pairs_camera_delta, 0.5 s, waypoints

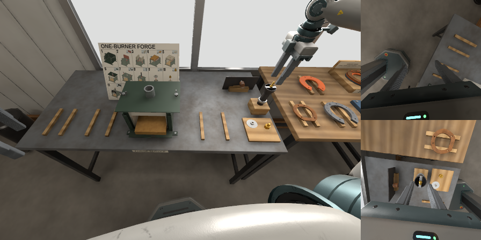R 433 -188 631, 0 60 80, -4 80 -60, 46. L -473 57 409, 0 60 80, -52 -68 51, 96. Base. Camera 1349, 0 -60 -80

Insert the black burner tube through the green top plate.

R: position x=+0 y=+39 z=+55 rotation rx=+0.2 ry=-0.8 rz=-1.1 grip=+21 | L: position x=+0 y=+0 z=+0 | base forward=+0 left=+0 turn_left=+0.0
